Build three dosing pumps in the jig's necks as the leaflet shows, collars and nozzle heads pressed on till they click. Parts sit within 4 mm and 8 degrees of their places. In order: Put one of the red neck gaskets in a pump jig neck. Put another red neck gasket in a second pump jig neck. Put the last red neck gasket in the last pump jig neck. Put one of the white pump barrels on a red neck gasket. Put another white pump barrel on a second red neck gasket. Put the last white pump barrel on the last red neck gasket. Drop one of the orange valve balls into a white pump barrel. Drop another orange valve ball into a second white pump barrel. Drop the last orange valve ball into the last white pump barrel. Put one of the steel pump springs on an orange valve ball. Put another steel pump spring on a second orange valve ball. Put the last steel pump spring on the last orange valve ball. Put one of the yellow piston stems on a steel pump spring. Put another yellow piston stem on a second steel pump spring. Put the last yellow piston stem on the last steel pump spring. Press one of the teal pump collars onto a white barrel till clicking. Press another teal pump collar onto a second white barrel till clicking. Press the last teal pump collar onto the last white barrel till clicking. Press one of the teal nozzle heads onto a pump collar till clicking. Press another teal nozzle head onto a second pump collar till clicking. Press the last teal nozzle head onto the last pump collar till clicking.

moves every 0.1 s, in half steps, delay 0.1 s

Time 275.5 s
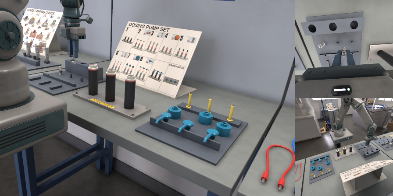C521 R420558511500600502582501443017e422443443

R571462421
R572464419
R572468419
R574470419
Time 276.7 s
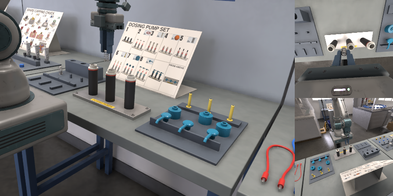C521 R464542462500600501582500443017e422429407

R511518488
hold
hold
hold
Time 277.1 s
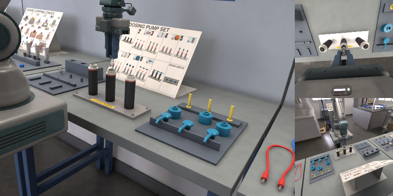C521 R468545458501600501582500443017e424429407

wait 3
R500512500498502502500
R500524500
R502534500
R500536500
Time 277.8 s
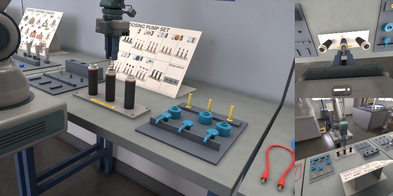C521 R468547458500600500582500442017e425430408

R500536500
R500532500
R500518500
hold
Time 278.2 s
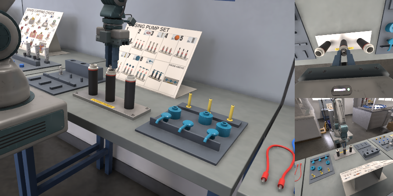C521 R468555458500600500582500442017e430432412

R500500500
hold
hold
hold
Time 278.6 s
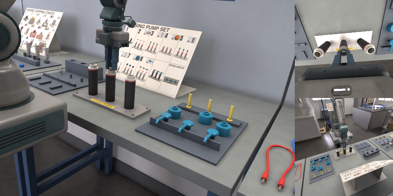C521 R468555458500600500582500442017e430432413

R500498500500500502515
hold
R500500500
hold
